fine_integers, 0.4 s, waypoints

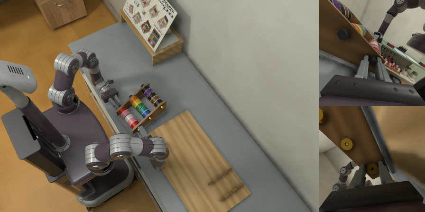R 334 -97 58, 10 98 -16, -24 -13 -96, 38. L 308 102 57, 12 -99 -8, -94 -13 31, 23. Base. Camera 86 -603 1548, 26 35 -90, 83 -55 2
33354,-9701,5834,-17052,2845,1000,3833,30791,10180,5746,14796,-9424,10245,2300,0,0,0

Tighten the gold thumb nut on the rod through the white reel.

33298,-9424,5834,-17083,-389,1315,3833,30791,10180,5746,15312,-7879,8984,3800,-35,-61,1
